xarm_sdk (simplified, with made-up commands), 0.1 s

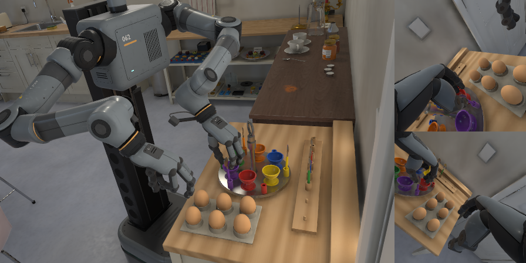R 521 -378 166, 0 0 -100, 94 34 0, 67, tips 16 5 123, 27 88 125, 6 89 125, -13 40 66. L 549 -172 115, 7 1 -100, -99 11 -7, 22, tips 17 -27 123, 25 -66 125, 6 -66 124, -13 -40 65. Base. Camera 971 -782 655, -56 66 -50, 81 57 -14
right.set_servo_cartesian([520.8, -377.8, 166.3, -179.8, 0.0, 109.9])
right.set_gripper_position(595)
right.move_thumb(16.5, 4.8, 123.4)
right.move_index(27.3, 88.2, 124.5)
right.move_middle(5.6, 88.8, 124.8)
right.move_ring(-13.1, 40.1, 66.3)
left.set_servo_cartesian([548.8, -171.5, 114.8, -176.0, 1.2, -96.3])
left.set_gripper_position(197)
left.move_thumb(17.2, -27.5, 123.3)
left.move_index(25.3, -66.4, 124.5)
left.move_middle(5.6, -65.9, 124.1)
left.move_ring(-13.2, -40.4, 64.8)
base.move(0.0, 0.0, 0.0)

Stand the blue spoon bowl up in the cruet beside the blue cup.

right.set_gripper_position(592)
right.move_thumb(16.6, 4.8, 123.4)
right.move_index(27.5, 88.3, 124.5)
right.move_middle(5.6, 88.6, 124.8)
right.move_ring(-13.3, 40.3, 65.6)
left.set_servo_cartesian([548.5, -171.3, 115.7, -176.0, 1.2, -96.3])
left.set_gripper_position(200)
left.move_thumb(17.3, -27.1, 123.3)
left.move_index(25.2, -66.5, 124.5)
left.move_middle(5.6, -66.1, 124.1)
left.move_ring(-13.2, -40.5, 66.0)
